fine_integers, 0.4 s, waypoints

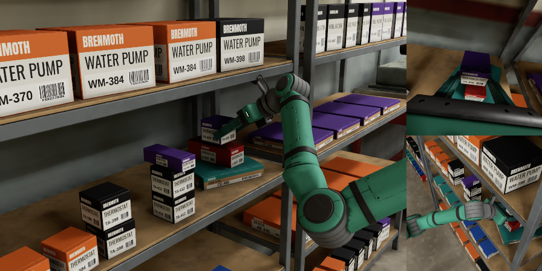R 44 -755 149, 1 -82 -58, -100 -1 0, 78. Camera 1070 62 534, -71 -64 -29, -66 75 -2
4449,-75549,14852,16538,-16458,8570,7815

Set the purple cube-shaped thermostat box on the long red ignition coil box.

3140,-77435,14915,16434,-16389,8537,7467
